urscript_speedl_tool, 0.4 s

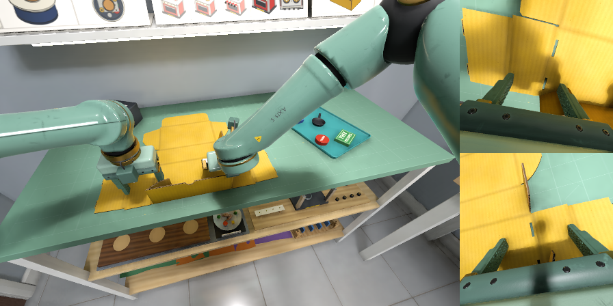R -12 420 364, -12 82 57, 98 0 21, 110. L -225 405 272, 0 100 1, 98 0 21, 80. Base. Head -11 46. Camera 438, 0 72 70, 100 0 0

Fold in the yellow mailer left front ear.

speedl(in_tool([0.000, 0.000, 0.000, 0.00, 0.00, 0.00]), a=5) # right
rq_move(0) # right
speedl(in_tool([-0.028, 0.033, -0.019, 0.00, 0.00, 0.00]), a=5) # left
rq_move(70) # left
set_base([0.000, 0.000, 0.000])
set_head([0.00, 0.00])
